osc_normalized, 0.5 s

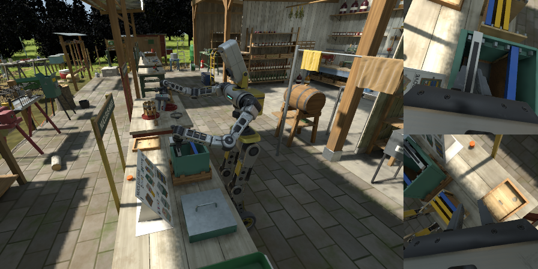R 588 -255 358, 24 43 -87, 86 -51 -1, 32. L 529 142 224, 0 -58 -82, -100 0 0, 22. Base. Camera 657 1280 901, -22 -86 -46, -97 26 -1

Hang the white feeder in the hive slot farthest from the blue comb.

[0.000, 0.000, 0.000, 0.000, 0.000, 0.000, 0.42, -0.002, 0.005, -0.112, 0.000, 0.000, 0.000, 1.00, 0.000, 0.000, 0.000]
